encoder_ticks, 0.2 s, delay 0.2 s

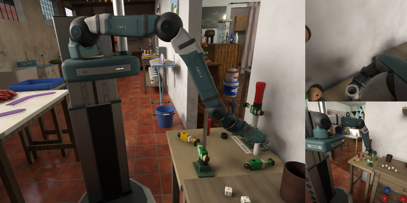R joints -53 84 72 -27 52, 447 582 50, -15 60 -79, 97 25 0, 18, tips 15 29 124, 21 62 126, 4 62 125. Torso joints 772. Base. Camera 856 -29 467, -88 34 -33, 37 93 -4
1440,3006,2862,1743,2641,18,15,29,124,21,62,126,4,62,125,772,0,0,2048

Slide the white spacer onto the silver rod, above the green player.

1441,2957,2914,1739,2642,2,17,48,118,20,49,122,5,56,123,773,0,0,2048
